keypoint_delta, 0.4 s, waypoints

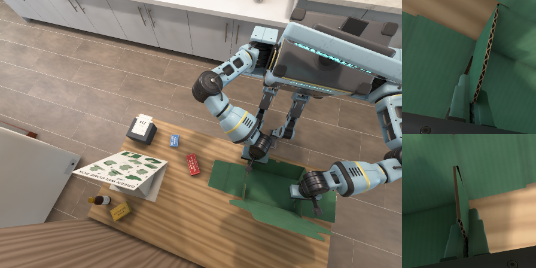R 179 921 185, -4 99 -13, -96 0 29, 2. L 377 938 11, 0 96 -28, -100 3 9, 2. Base. Camera 1771, -7 94 35, 100 7 0

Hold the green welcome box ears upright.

R487499455512500567521500564 L500500499505501500496501501 B500500500
